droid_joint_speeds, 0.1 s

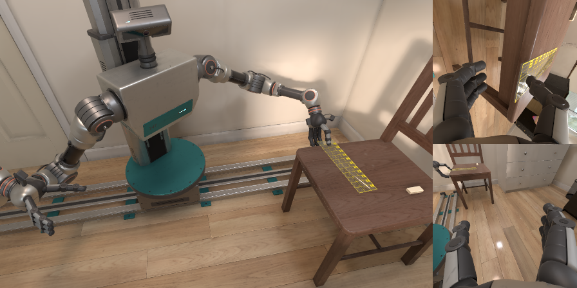R joints -31 24 80 121 -65 92 -146, 258 -491 612, 80 51 -32, 56 -82 10, 126, tips 0 -75 145, 23 74 147, 0 74 147, -23 74 147. L joints 13 59 -5 79 -87 57 -50, 620 492 433, 63 -41 -66, 55 -36 75, 72, tips 0 48 145, 23 -41 147, 0 -41 147, -23 -41 147. Torso joints 218. Base. Camera 897 -481 1221, -54 53 -65, 72 70 -3

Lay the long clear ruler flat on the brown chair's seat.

[0.00, 0.00, 0.00, 0.00, 0.00, 0.00, 0.00, 0.00, 0.000, 0.000, 0.000, 0.000, 0.000, 0.000, 0.000, 0.000, 0.000, 0.000, 0.000, 0.000, -0.13, 0.07, 0.09, 0.05, 0.08, 0.00, -0.02, 0.56, 0.000, 0.000, 0.000, 0.000, 0.000, 0.000, 0.000, 0.000, 0.000, 0.000, 0.000, 0.000, 0.000, 0.000, 0.000, 0.00]
